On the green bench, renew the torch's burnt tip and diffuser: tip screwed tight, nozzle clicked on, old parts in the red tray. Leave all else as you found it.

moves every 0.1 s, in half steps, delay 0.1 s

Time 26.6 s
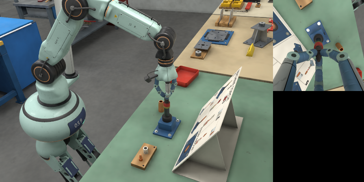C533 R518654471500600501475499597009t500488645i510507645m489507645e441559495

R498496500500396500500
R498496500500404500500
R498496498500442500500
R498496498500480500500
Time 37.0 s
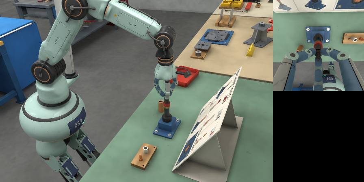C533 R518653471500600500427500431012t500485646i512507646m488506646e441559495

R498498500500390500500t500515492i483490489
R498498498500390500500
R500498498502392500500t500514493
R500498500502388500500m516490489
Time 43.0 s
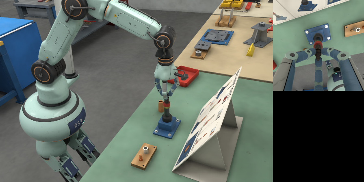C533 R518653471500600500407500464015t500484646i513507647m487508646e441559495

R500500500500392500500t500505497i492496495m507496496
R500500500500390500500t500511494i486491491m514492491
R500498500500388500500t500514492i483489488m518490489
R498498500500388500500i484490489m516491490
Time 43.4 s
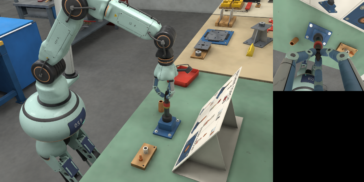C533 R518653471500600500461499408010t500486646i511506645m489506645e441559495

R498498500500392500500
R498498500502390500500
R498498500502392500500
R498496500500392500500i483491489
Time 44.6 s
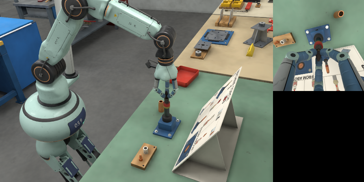C533 R518653471500600500587499550010t500487645i511507645m490507645e440559495

R498498498500390500500
R498496498500390500500
R498496498500390500500
R498498498500390500500
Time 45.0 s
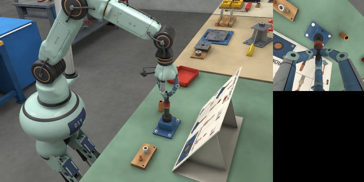C533 R518653471500600501521499598010t500487645i510507645m489507645e440559495

R498496498500390500500
R500496498500390500500
R500496498500390500500i485489490m516490490
R500496498500396500500
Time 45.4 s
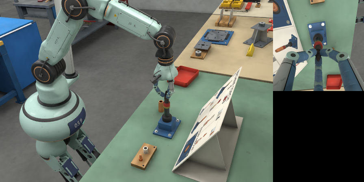C533 R518653471500600501442499582010t500487645i510506645m489506645e440559495

R500498498500436500500
R500498498500478500500
hold
hold
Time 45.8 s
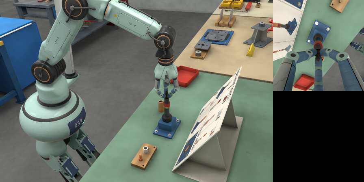C533 R518653471499600501415499553010t500486645i511506645m489507645e441559495

R500496498500510500500t500510495i488492493m512492493
R500498498500522500500t500503499i496497498m504497498
R500498498498530498500t500499500i501501500m499500500
R500498498498540498500t500497500i502502500m497501500
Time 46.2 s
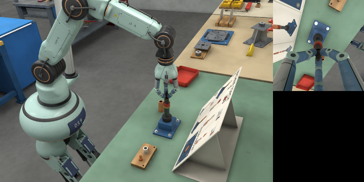C533 R518653471499600500421499561011t500486646i511506646m489507646e440559495

R500500498500568500500t500497500i503502500
R500500500500594500500
R500500500500604500500
R500500500500606500500
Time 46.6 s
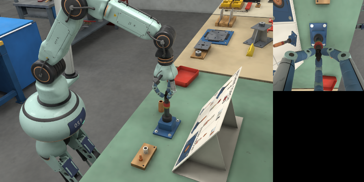C533 R518652471500600500466500594018t500483646i514508646m486509646e440559495

R500502500500606500500m500500499
R500502500500606500500
R500500500500608500500t500499500i502501500m498501500
R500498500500608500500t500498500m498501501
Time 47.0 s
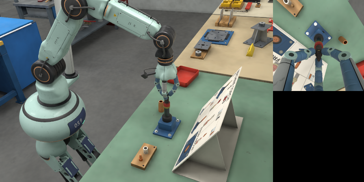C533 R518653471500600500544500590018t500483646i514508646m486509645e440559495

R500500500500606500500m498501501
R500500500500606500500
R500500500500606500500t500499501i501501501
R500500500500608500500m499500501
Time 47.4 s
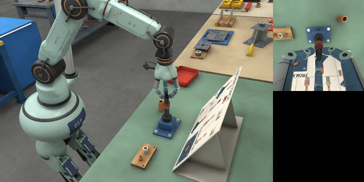C533 R518653471500600500595500530022t500481646i516509646m484510646e440559495

R500500500500608500500
R500500500500606500500
R500500500500606500500
R500500500500608500500
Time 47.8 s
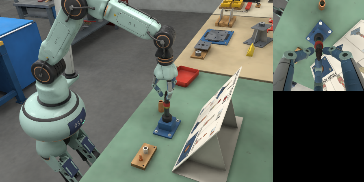C533 R518653471500600500587500451024t500480647i517510647m483510647e440559495

R500500500500606500500
R500500500498608500500
R500500500498608500500
R500500500500606498500
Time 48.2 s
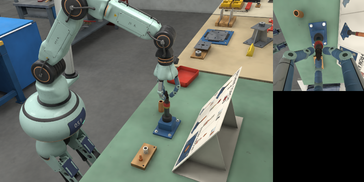C533 R518653471500600499525500403024t500480647i517510647m483510647e441559495

R500500500500606498500
R498500500500608500500
R500500500500608500500
R500500500500608500500
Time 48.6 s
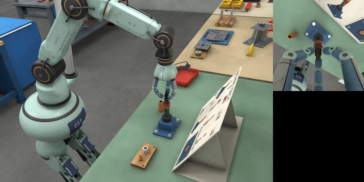C533 R518653471500600500446500416024t500480647i517510647m483510647e440559495

R500500500500606500500
R500500500498596500500t500506500i495497500m505497500
R500500500498552500500
R500500500500498500500t500506500i495497500m505497500
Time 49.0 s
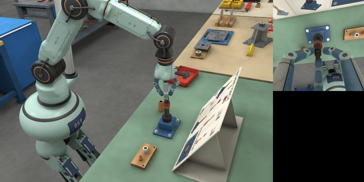C533 R518653471500600500404500472019t500483647i515509647m485509647e440559495

R500500500500444500500t500502499i497498498m503498498
R500500500500408500500t500507496i492495495m508495495
R500498500500392500500t500512493i486492490m515492490
R498498500500390500500t500515492i484490489m518491489
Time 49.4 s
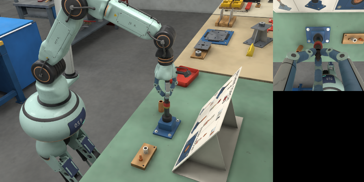C533 R518653471500600500427500431011t500486646i511507646m488506646e440559495

R498496500500390500500
R498496500500390502500
R498496500500390502500i484491490
R498496500502390500500m516491490
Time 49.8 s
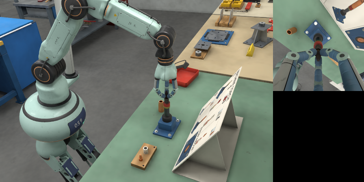C533 R518653471500600499502499400009t500487646i511506645m489506645e440559495

R498496500502390500500
R498494498500392500500
R498494498500390500500
R498494498500390500500
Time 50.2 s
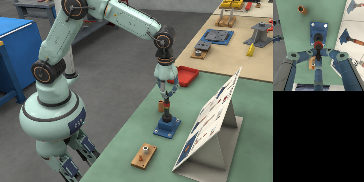C533 R518653471500600500575500434010t500487646i511506645m489506645e440559495

R498494498500392500500
R498494498500390500500
R498494498500390500500
R498494498500390500500
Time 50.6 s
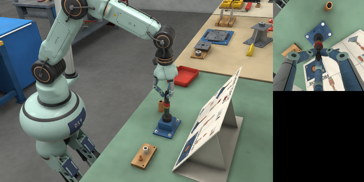C533 R518653471501600500599499512010t500487646i511507645m489507646e440558495

R498494498500392500500
R498494498500392500500
R498494498500390500500
R500494498500390500500
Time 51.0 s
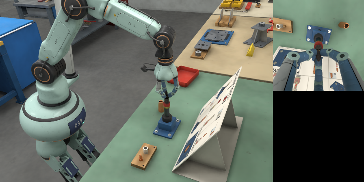C533 R518653471500600501559499581010t500488646i510507645m489507646e440559495

R500494498500388500500
R498494500500390500500
R500498500500390500500
R500500500500390500500
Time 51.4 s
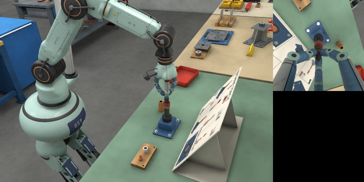C533 R518652471500600501479499598009t500487646i511507645m489507646e440559495

R500500500500390500500
R500500500500398500500
R500498500500438500500
R500496500500478500500
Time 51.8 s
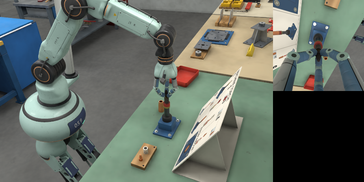C533 R518652471500600500417499556009t500487646i511507645m489507646e440559495

R500496500t500510495i487492492m514491491
Rt500508496i489493494m511492493
hold
Rm511493493
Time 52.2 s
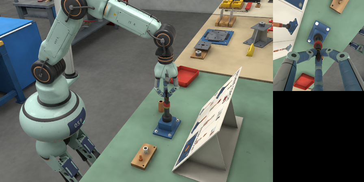C533 R518651471500600500415500553010t500487646i511506645m489506646e440558495

Ri489494494
hold
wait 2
R500502500
hold
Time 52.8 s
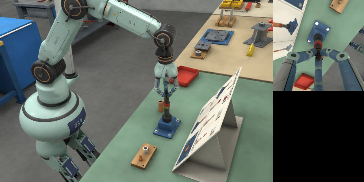C533 R518651471500600500415500553010t500487646i511506645m489506646e440559495

hold
hold
R500488500
R500476504
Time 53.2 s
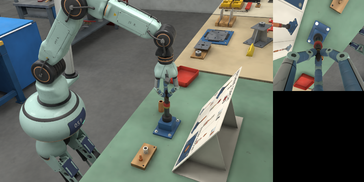C533 R518651471500600500415500553010t500487646i511506645m489506646e440558495

R505472516
R512476533500502498500
R521488557
R526500577502504498500
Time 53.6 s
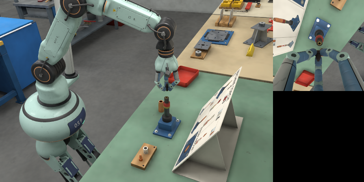C533 R520646478501600500416500554010t500487646i511506645m489506646e439557498

R530512591502504498500
R531518597502504498500
R531522599502504496500
R533524597502504496500
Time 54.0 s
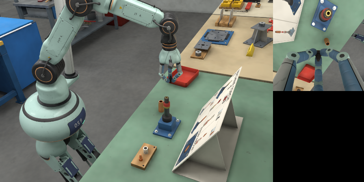C533 R527649499502600501417501556010t500487646i511506645m489506646e443559505

R533526595502504496500t500511494i488493492m513492492
R533528597504504496500t500512493i486492491m515491491
R531528595504504496500t500511494i488493492m513492492
R531532595502506496500t500509495i490494494m511494493
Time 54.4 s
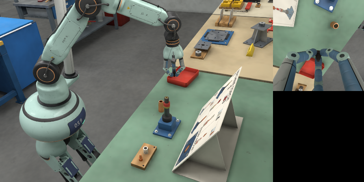C533 R533655520505600502419503559010t500487646i510506645m489506646e449563513

R531534595502506496500
R531534595502504496500m511493494
R531536595504504496500t500510495i488493493m513492493
R530538593504504496500t500512494i486492492m514491491
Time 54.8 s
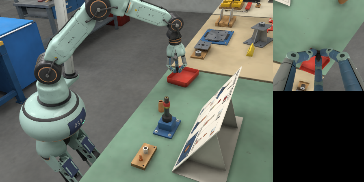C533 R540663541507600503422504562010t500487646i511506645m489506645e455571522

R530540591502504496500t500513493i484491490m516490489
R530542593502504496500
R530546591502504496500
R528548585502504496500m516491490
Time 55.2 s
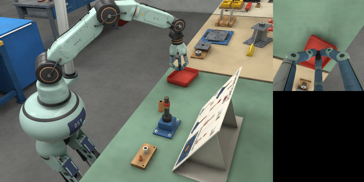C533 R546672561509599504424505564009t500487646i510506645m489506645e462582532

R523548571504504496500
R517546555504504496500
R510540532502504496500
R505528512t500511494i487493492m513492492
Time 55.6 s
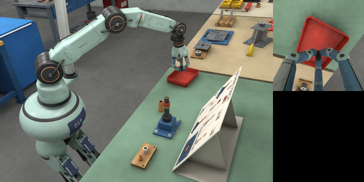C533 R550682574512599505426506567009t500487646i510506645m489506645e466592539

R502514502t500509495i490494494m510494494
hold
Rt500509496
hold
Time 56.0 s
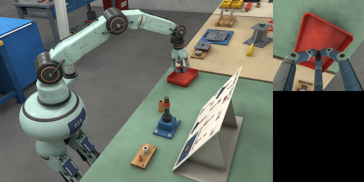C533 R550684574512599505426506567010t500487645i511506645m489506645e467593540

R500502500
R500512500
R500524500
R502534500
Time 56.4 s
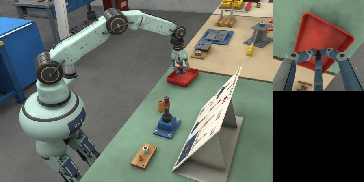C533 R550687574512599505426506567010t500486646i511506645m489506645e467594540

R500536500
R500530500
R500518500
R500508498
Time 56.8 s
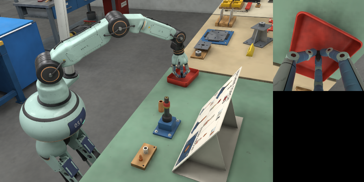C533 R550693574512599505426506567010t500486646i511506645m489506645e468597540

hold
R500502500
hold
hold
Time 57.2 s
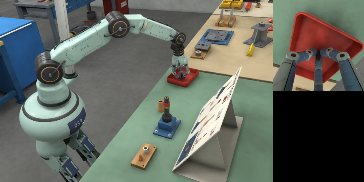C533 R550694574512599505426506567010t500486646i511506645m489506645e469598540

hold
R500498500500498500500t500505498i495497498m505497498
R500500500500496500500t500499500i499500500m501500500
R500500500500496498500t500498500i502501500m498501500
R500500500500496498500t500500499i500500499m500500499
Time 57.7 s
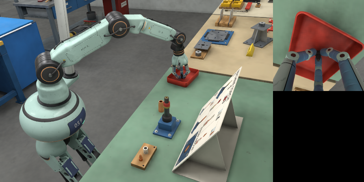C533 R550694574513599505425506565013t500485646i512507646m487507646e468597540

R500494500t500499499i501501499m499501499
R500486500t500496500i503502500m497502500
R500470500t500494501i506503501m494503501
R498454496m495503501
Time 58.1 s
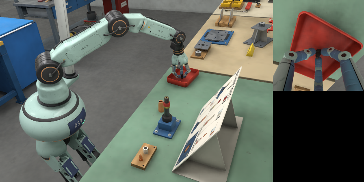C533 R550690574513599505424507565020t500481646i515509645m484509646e468595540

R493440480500500502500i504502501
R488432461t500496500i505503500m496503500
R481432441498500502500i504502500
R474436425498500504500t500497500
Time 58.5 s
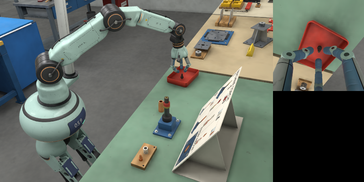C533 R548676566513599505424507564031t500476646i521512646m480512646e463584535

R472440415
R472446413498500504500
R472450409498500504500
R470454407498500504500
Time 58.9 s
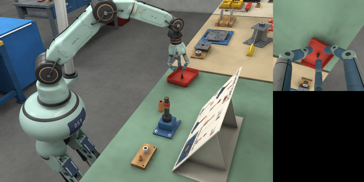C533 R542664547511599504424505565034t500475646i522512646m479513646e456572524

R468458407498500506500
R470460407
R469462405498500504500
R469464403496500506500
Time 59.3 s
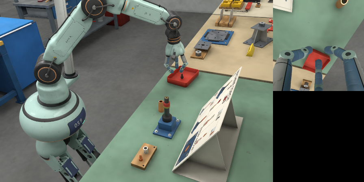C533 R535655526508600504424504564034t500475646i522512646m479513646e449563514

R469468403
R469470401498500504500
R467472401498500504500
R467474401496500504500
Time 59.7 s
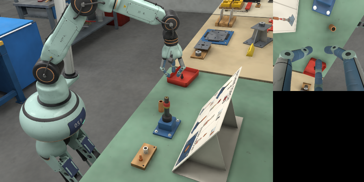C533 R529648504505600503424502564034t500475646i522512646m479513646e443559506

R467480401496500504500
R467486401498500504500
R469494403498500504500
R472504411498500504500
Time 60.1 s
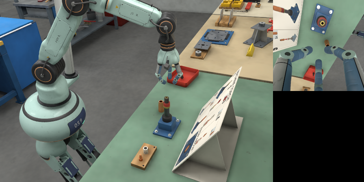C533 R522645482503600501423501564034t500475646i522512646m479513646e439557499

R479520431498500504500
R484534453
R493544476498500502500
R498548492
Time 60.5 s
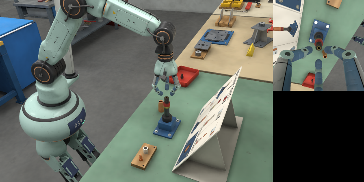C533 R518652471500600501423500564034t500475646i522512646m479513646e440558495

R500540500
R500526500
R500512500
R500504500
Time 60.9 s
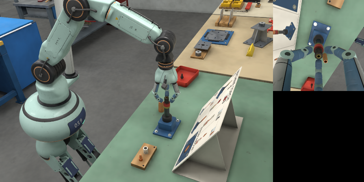C533 R518658471500600500423500564034t500475646i522512646m479513646e442560494

hold
Rt500511500i491495500m509494500
Rt500503499i497499499m503498499
Rt500503500i498499500m502498500
Rt500505500i496498500m504498500
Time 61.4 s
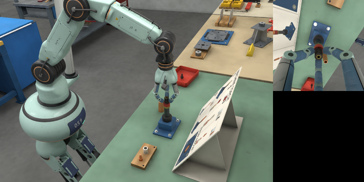C533 R518658471500600500423500564023t500480646i517510646m483510646e442560494

Rt500504501i497499501m503499501
Rt500505500i497498500m504498500
Rt500501500m501499500
Rt500504498i495497498m505497498
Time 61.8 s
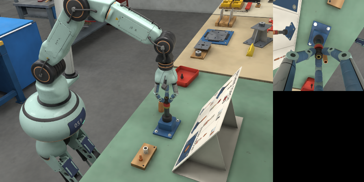C533 R518658471500600500423500564017t500485647i515509647m485509647e442560494

Rt500507496i492495495m508495495
hold
Rt500507497i492496496m508495496
hold
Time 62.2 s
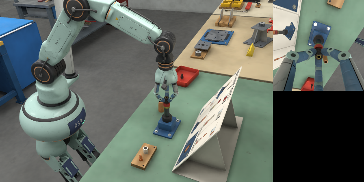C533 R518658471500600500423500564015t500486646i514508645m486508646e442560494

hold
R500490500
R500478500
R498464502
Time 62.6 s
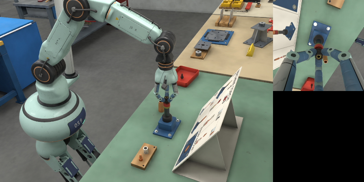C533 R518656471500600500423500564015t500486646i514508646m486508646e441559495

R500456504
R507452516
R514456535500504500500
R525468561500510498500
